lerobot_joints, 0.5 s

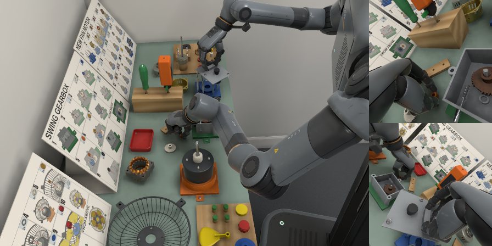R joints 0 46 -6 120 58 -70 -10, 504 -272 164, -3 4 -100, 80 60 0, 12, tips 17 30 123, 26 71 125, 6 45 120, -14 43 57. L joints 36 21 -69 81 10 -53 60, 565 -40 17, 1 0 -100, -94 33 -1, 0, tips 16 -34 124, 25 -58 125, 6 -44 68, -13 -42 61. Torso joints 772. Base. Camera 275 794 933, 22 -68 -70, -96 -26 -6
{"right_j1.pos": -0.2, "right_j2.pos": 45.9, "right_j3.pos": -6.0, "right_j4.pos": 119.9, "right_j5.pos": 57.6, "right_j6.pos": -70.2, "right_j7.pos": -10.4, "right_grip.pos": 12, "right_thumb_x.pos": 17.1, "right_thumb_y.pos": 29.6, "right_thumb_z.pos": 122.8, "right_index_x.pos": 25.7, "right_index_y.pos": 70.8, "right_index_z.pos": 125.5, "right_middle_x.pos": 5.6, "right_middle_y.pos": 44.8, "right_middle_z.pos": 120.3, "right_ring_x.pos": -13.6, "right_ring_y.pos": 42.8, "right_ring_z.pos": 56.5, "left_j1.pos": 36.3, "left_j2.pos": 21.4, "left_j3.pos": -68.9, "left_j4.pos": 81.4, "left_j5.pos": 9.5, "left_j6.pos": -53.0, "left_j7.pos": 60.1, "left_grip.pos": 0, "left_thumb_x.pos": 16.3, "left_thumb_y.pos": -34.2, "left_thumb_z.pos": 123.6, "left_index_x.pos": 24.5, "left_index_y.pos": -58.2, "left_index_z.pos": 124.6, "left_middle_x.pos": 5.6, "left_middle_y.pos": -44.0, "left_middle_z.pos": 68.1, "left_ring_x.pos": -13.3, "left_ring_y.pos": -41.6, "left_ring_z.pos": 60.8, "t1.pos": 771.6, "forward.pos": 0.0, "left.pos": 0.0, "turn_left.pos": 0.0}

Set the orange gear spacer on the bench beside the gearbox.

{"right_j1.pos": -0.2, "right_j2.pos": 45.9, "right_j3.pos": -6.0, "right_j4.pos": 119.9, "right_j5.pos": 57.6, "right_j6.pos": -70.3, "right_j7.pos": -10.4, "right_grip.pos": 0, "right_thumb_x.pos": 22.3, "right_thumb_y.pos": 52.8, "right_thumb_z.pos": 114.7, "right_index_x.pos": 23.7, "right_index_y.pos": 47.2, "right_index_z.pos": 117.7, "right_middle_x.pos": 5.6, "right_middle_y.pos": 45.2, "right_middle_z.pos": 120.5, "right_ring_x.pos": -13.5, "right_ring_y.pos": 42.9, "right_ring_z.pos": 56.4, "left_j1.pos": 36.3, "left_j2.pos": 21.4, "left_j3.pos": -68.9, "left_j4.pos": 81.5, "left_j5.pos": 9.5, "left_j6.pos": -53.0, "left_j7.pos": 60.1, "left_grip.pos": 6, "left_thumb_x.pos": 16.2, "left_thumb_y.pos": -30.3, "left_thumb_z.pos": 123.2, "left_index_x.pos": 24.6, "left_index_y.pos": -61.1, "left_index_z.pos": 124.8, "left_middle_x.pos": 5.6, "left_middle_y.pos": -44.0, "left_middle_z.pos": 69.1, "left_ring_x.pos": -13.3, "left_ring_y.pos": -40.6, "left_ring_z.pos": 61.8, "t1.pos": 771.6, "forward.pos": -0.1, "left.pos": 0.0, "turn_left.pos": 0.0}
